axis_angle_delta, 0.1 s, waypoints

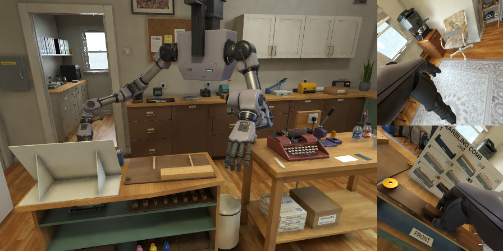R 429 -535 968, 0 0 -100, 77 64 0, 20, tips 15 29 124, 22 64 126, 5 65 126, -11 40 66, -27 38 60. L 488 351 1126, 0 0 -100, -100 0 0, 96, tips 15 12 123, 26 -105 124, 5 -106 125, -16 -106 122, -40 -102 103. Base. Camera 1196 568 1478, -83 -48 -30, -50 87 -1

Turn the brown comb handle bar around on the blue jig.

right position: 0.0 0.0 0.1; rotation: -0.88 -0.47 -0.08 0.1; gripper: 1.5; thumb: 0.0 0.3 0.0; index: -0.1 -0.4 0.0; middle: 0.0 -0.4 0.0; ring: 0.0 0.0 0.1; little: 0.0 0.0 0.0
left position: 0.0 0.0 0.0; thumb: 0.0 0.0 0.0
base: 0.0 0.0 0.0
